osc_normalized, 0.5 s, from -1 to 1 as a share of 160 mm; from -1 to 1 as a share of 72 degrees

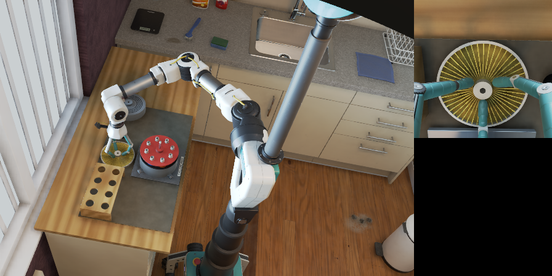R 513 -341 31, 0 0 -100, -63 -78 0, 34, tips 0 -23 199, 21 12 199, -20 12 199. Base. Camera 387 828 1610, -14 -62 -77, -99 5 14

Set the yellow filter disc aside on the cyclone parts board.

[0.000, 0.000, 0.000, 0.000, 0.000, 0.000, 0.97, 0.000, 0.098, -0.030, -0.114, -0.069, -0.041, 0.118, -0.070, -0.043, 0.000, 0.000, 0.000]
